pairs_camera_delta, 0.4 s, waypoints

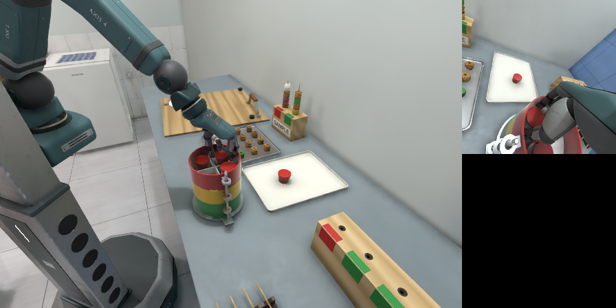R -26 1 658, 0 75 66, 93 24 -27, 24, tips 15 20 124, 15 74 126, 6 43 69. Base. Camera 1382, -2 -81 -58

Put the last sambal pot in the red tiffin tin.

position x=+0 y=+0 z=+0 rotation rx=-0.1 ry=+0.1 rz=+0.1 grip=+4 thumb thumb_x=+0 thumb_y=-3 thumb_z=+0 index index_x=+0 index_y=+3 index_z=+0 middle middle_x=+0 middle_y=+0 middle_z=+4 | base forward=+0 left=+0 turn_left=+0.0
